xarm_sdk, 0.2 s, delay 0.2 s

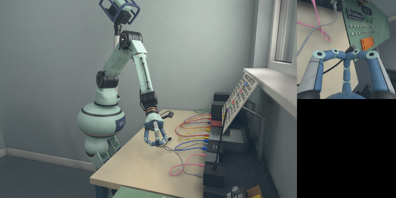R 462 -444 117, 37 -70 -61, -66 -66 35, 1, tips 0 -9 133, 5 3 131, -8 6 133. Base. Camera 692 -1206 487, -32 92 -21, 95 32 -3
arm.set_servo_cartesian([461.9, -444.1, 117.3, 150.0, -44.9, -22.8])
arm.set_gripper_position(6)
arm.move_thumb(0.0, -9.4, 132.6)
arm.move_index(5.1, 2.9, 130.6)
arm.move_middle(-8.3, 5.9, 132.8)
base.move(0.0, 0.0, 0.0)

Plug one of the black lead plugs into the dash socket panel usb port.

arm.set_servo_cartesian([500.3, -427.6, 123.0, 152.6, -48.3, -8.1])
arm.set_gripper_position(0)
arm.move_thumb(0.0, -2.4, 127.6)
arm.move_index(-1.9, -1.0, 125.6)
arm.move_middle(0.7, -0.1, 125.8)
base.move(0.2, 0.0, 0.0)
